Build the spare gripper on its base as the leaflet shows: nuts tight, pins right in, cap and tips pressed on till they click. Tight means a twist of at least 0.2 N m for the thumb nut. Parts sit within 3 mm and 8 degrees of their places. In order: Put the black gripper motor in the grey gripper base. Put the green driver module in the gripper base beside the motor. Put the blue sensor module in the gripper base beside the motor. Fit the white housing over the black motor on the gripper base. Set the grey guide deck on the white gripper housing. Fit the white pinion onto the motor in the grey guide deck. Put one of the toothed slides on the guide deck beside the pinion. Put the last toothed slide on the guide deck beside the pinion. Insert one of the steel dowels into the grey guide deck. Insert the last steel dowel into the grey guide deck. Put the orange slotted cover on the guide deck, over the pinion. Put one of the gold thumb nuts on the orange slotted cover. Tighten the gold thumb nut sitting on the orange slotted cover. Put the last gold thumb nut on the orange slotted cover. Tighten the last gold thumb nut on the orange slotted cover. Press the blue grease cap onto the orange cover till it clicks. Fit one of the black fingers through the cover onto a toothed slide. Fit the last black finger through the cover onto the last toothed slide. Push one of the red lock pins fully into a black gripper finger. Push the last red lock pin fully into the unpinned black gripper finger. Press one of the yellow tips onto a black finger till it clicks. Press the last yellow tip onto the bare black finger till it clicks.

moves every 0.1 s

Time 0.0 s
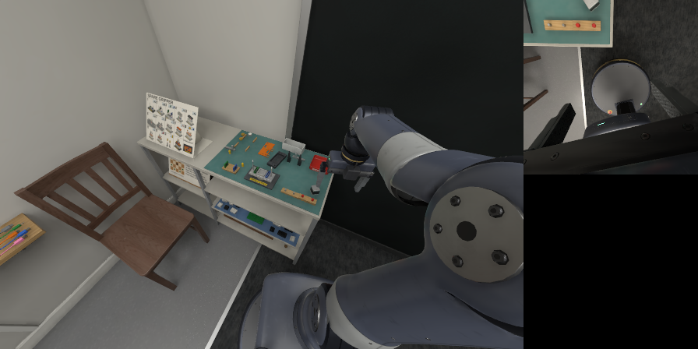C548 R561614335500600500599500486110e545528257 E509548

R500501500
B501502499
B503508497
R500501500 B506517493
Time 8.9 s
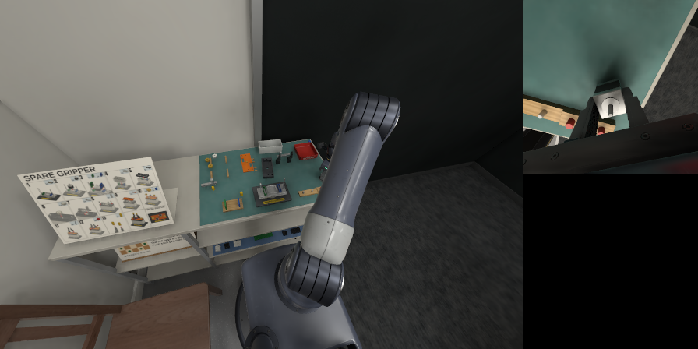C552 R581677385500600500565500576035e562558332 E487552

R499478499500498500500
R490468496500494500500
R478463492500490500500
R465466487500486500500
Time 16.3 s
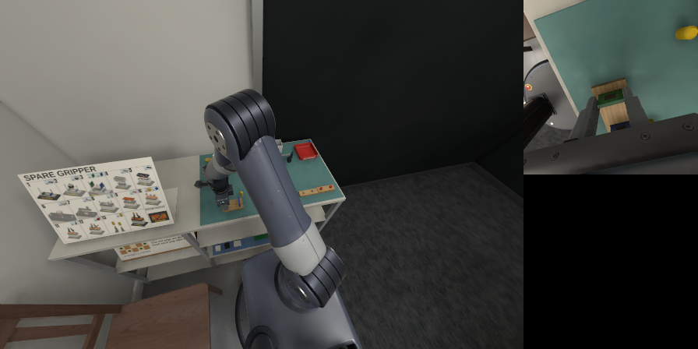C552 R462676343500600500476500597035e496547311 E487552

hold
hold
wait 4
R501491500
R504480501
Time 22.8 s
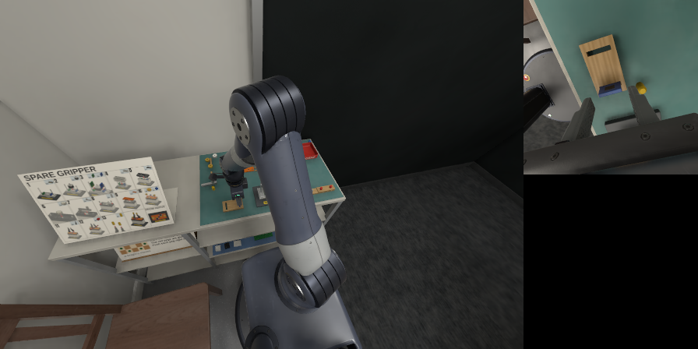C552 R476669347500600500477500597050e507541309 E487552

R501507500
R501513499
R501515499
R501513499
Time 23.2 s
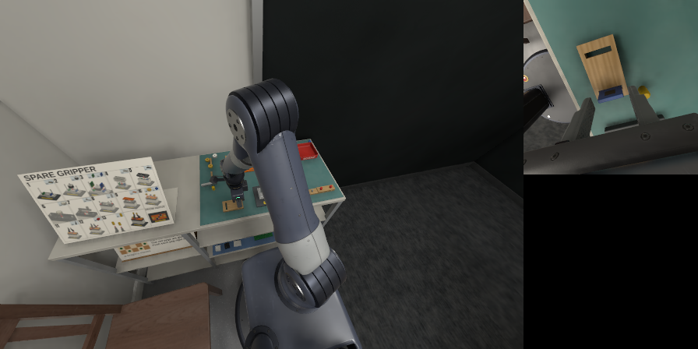C552 R476674346500600500477500597050e505543312 E487552

R501510500
R501507500
hold
hold
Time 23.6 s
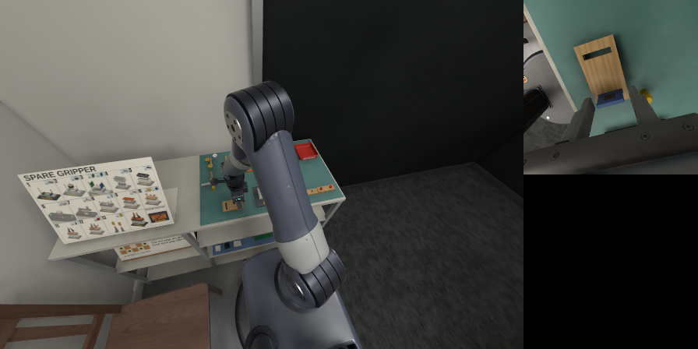C552 R476676346500600500477500597050e504544313 E487552

R502500500500500501460
R502501500500500500460
R501501500500500500460
R501500499500500500464
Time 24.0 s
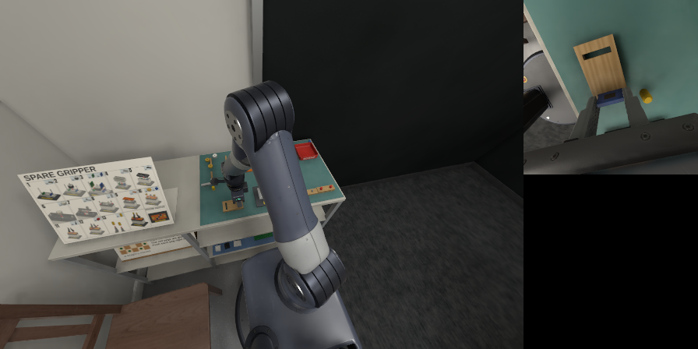C552 R476676347500600500477500597035e504544313 E487552

hold
hold
R501501500
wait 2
R501489500
R502476500
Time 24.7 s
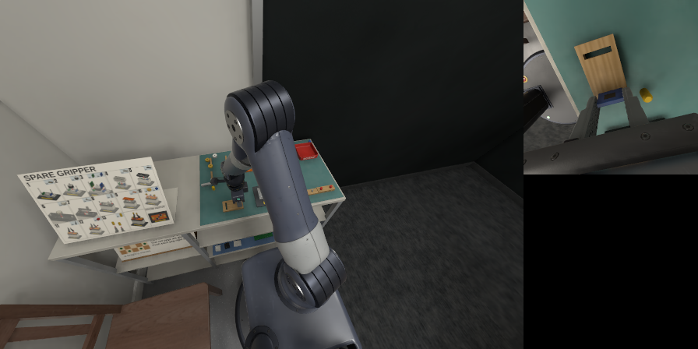C552 R476674346500600500477500597035e505543312 E487552

R504461501
R507452502
R513452504
R519459505
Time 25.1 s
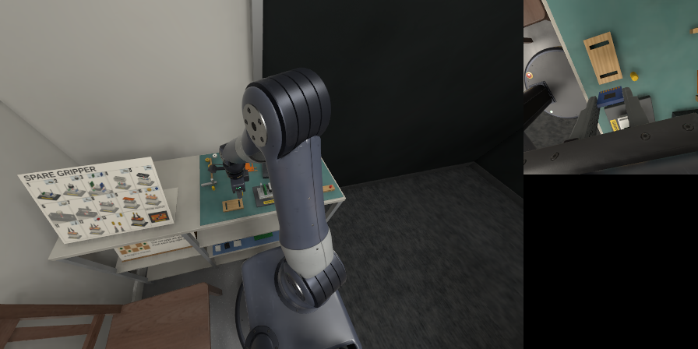C552 R479655348500600501477499597035e514535301 E487552

R525469508
R529477510
R535486512
R541495513
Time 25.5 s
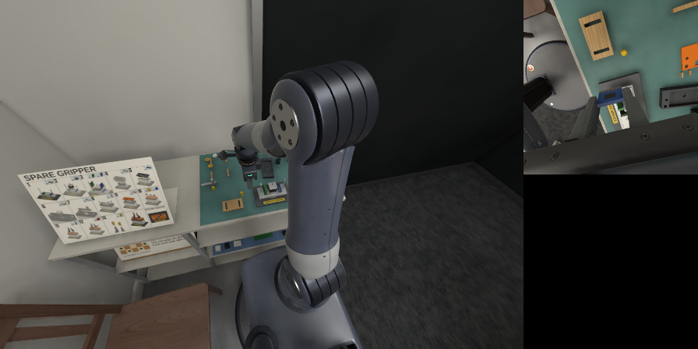C552 R491644352500600500477500597035e523531295 E487552

R549503516
R554509518
R554514517
R550518516
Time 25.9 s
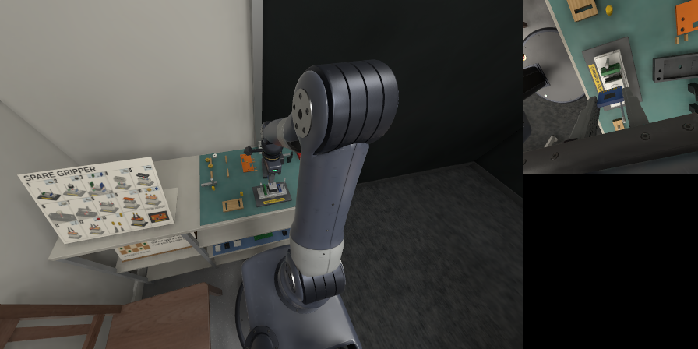C552 R513647359499600500477500597035e529531299 E487552

R535525511
R519531506
R507529502
R503522500
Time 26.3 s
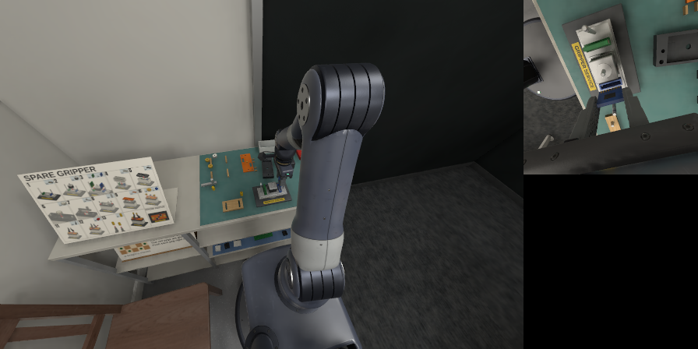C552 R522658363500600500477500597035e531536309 E487552

R502513500
R501506500
hold
hold
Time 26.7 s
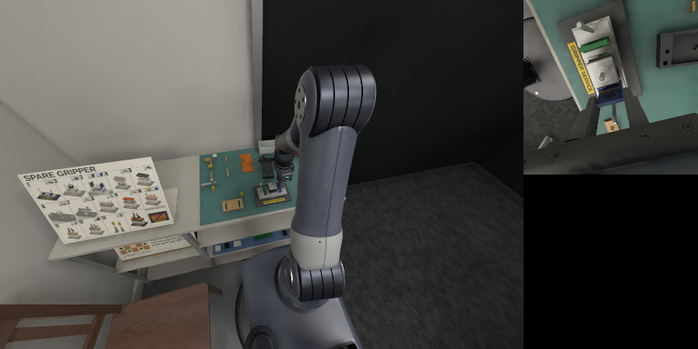C552 R522661363500600500477500597035e531537312 E487552

hold
R502504500
R502506499
R501506499
R501505500
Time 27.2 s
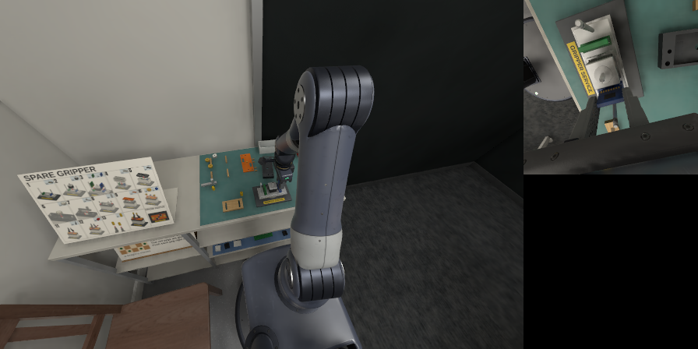C552 R522663363500600500477500597035e531538313 E487552

R501505500
R502505500
R501506499
R501507500
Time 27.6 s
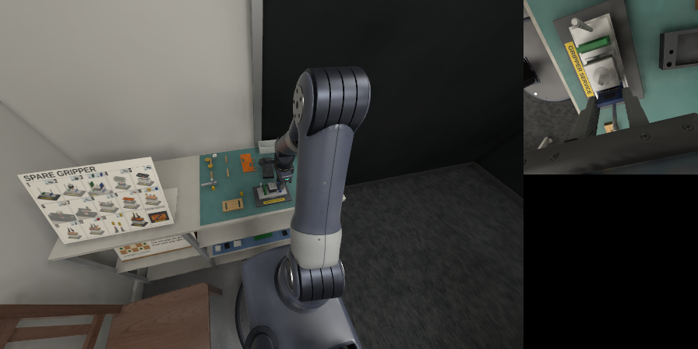C552 R523665363500600500477500597035e531538314 E487552

R501506500
R501505500
hold
R501503499
hold
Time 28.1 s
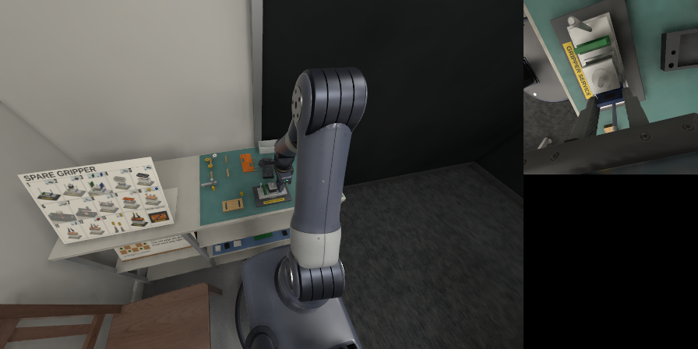C552 R522667363500600501477500597035e531539316 E487552

hold
R501503499500500500510
R501503499500500500508
hold
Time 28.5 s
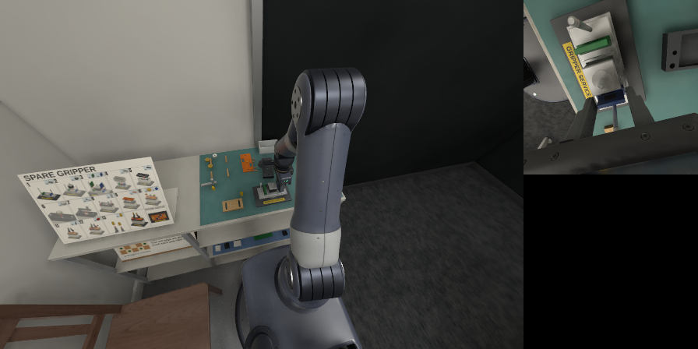C552 R522667363501600500477500597043e531539316 E487552

hold
R502494500
R502484500
R501475502500500500540
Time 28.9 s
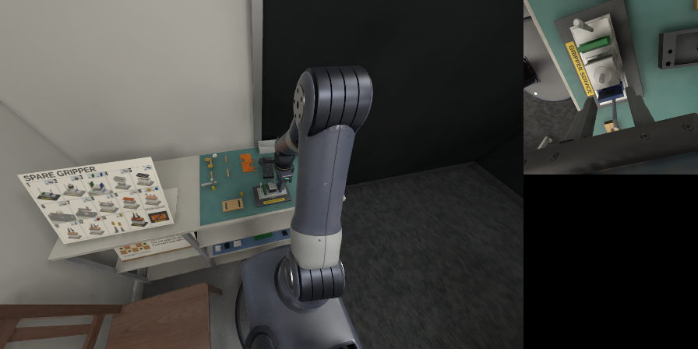C552 R523662363501600500477500597043e531538313 E487552

R500469505500501500540
R500470514500501500540
R499479526500500500535
R497491540499501500500
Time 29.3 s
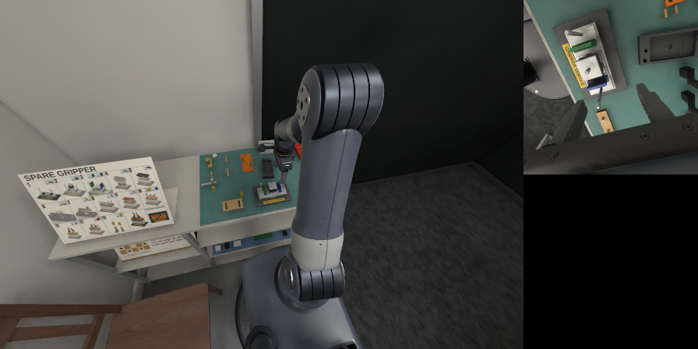C552 R522651371501600501478500597077e531535309 E487552

R495502551
R495509557500501501500
R495512560501502501500
R495512561501502500500
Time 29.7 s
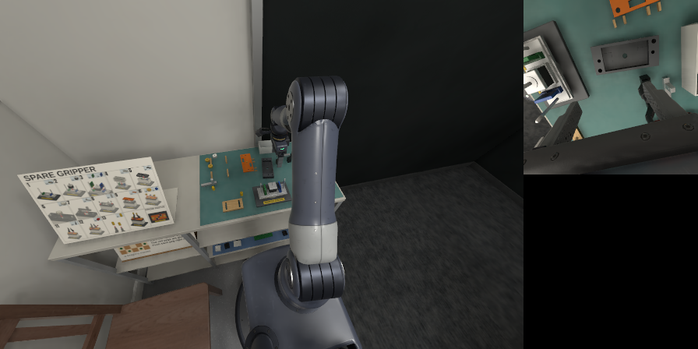C552 R519654396500600500480500598089e530546326 E487552

R494512561501502500500
R494512561501502500500
R494512561501502501500
R495513556
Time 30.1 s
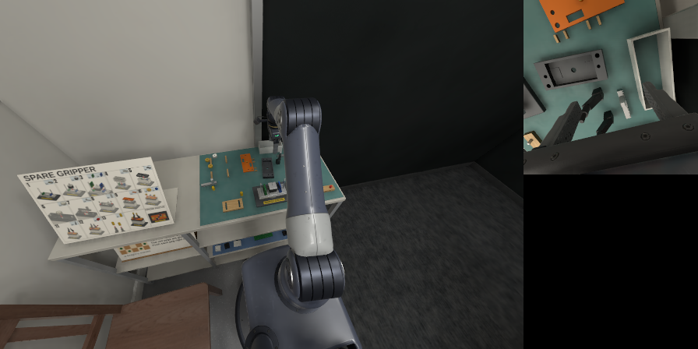C552 R515658419500600500483500598089e528566343 E487552

R496515549501501500500
R498517535
R499517520
R500513509
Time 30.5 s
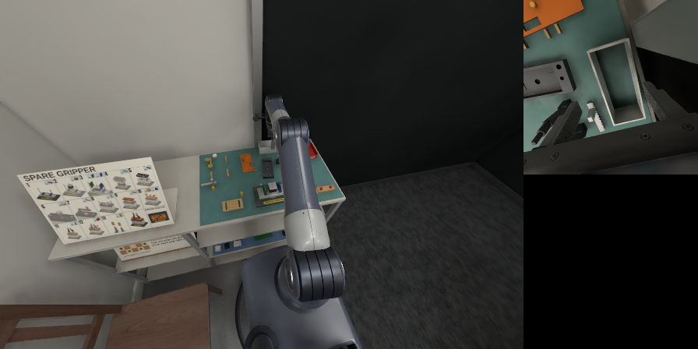C552 R514666435500600500483500599089e527587354 E487552

R501507503
R501503501
hold
hold
hold
